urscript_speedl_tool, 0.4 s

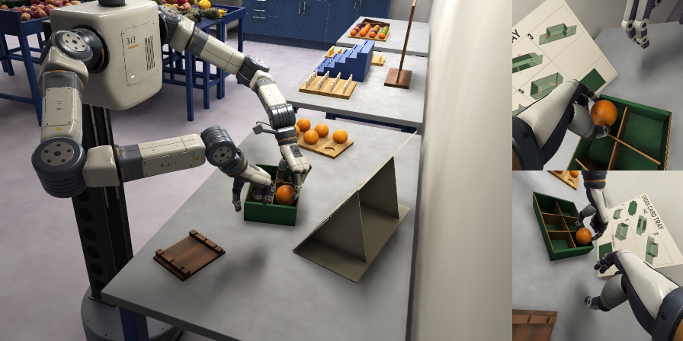R 12 622 911, 0 100 0, 85 0 53, 60, tips 15 9 124, 23 84 125, 6 84 125, -10 41 66, -22 39 60. L 121 680 1066, -14 98 -11, -60 0 80, 34, tips 15 -12 124, 15 -78 125, 7 -45 63, -10 -43 56, -22 -42 51. Base. Camera 1624, 2 50 87, 100 -4 0

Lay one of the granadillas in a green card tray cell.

speedl(in_tool([0.000, 0.000, 0.000, 0.00, 0.00, 0.00]), a=5) # right
rq_move(97) # right
set_thumb([0.000, 0.000, 0.000]) # right
set_index([0.000, 0.000, 0.000]) # right
set_middle([0.000, 0.000, 0.000]) # right
set_ring([0.000, 0.000, 0.000]) # right
set_little([0.000, 0.000, 0.000]) # right
speedl(in_tool([-0.015, 0.000, 0.077, 0.00, 0.00, 0.00]), a=5) # left
rq_move(204) # left
set_thumb([0.000, 0.000, 0.000]) # left
set_index([0.000, 0.000, 0.000]) # left
set_middle([0.000, 0.000, 0.000]) # left
set_ring([0.000, 0.000, 0.000]) # left
set_little([0.000, 0.000, 0.000]) # left
set_base([0.000, 0.000, 0.000])
